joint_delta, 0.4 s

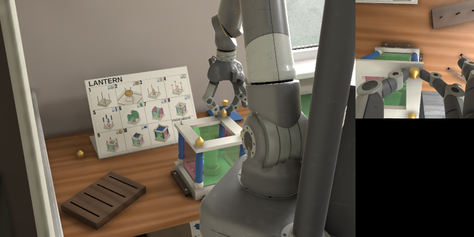R joints 43 20 -11 113 -10 56 57, 353 -383 201, 0 1 -100, -63 -77 0, 18, tips 0 -23 175, 30 95 176, 0 19 177, -30 95 176. Torso joints 776. Base. Camera -166 780 793, 46 -77 -44, -86 -51 -1

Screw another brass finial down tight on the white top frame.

R428502417505540496946485t500512496i500500500m500481492r500500500 B500500500
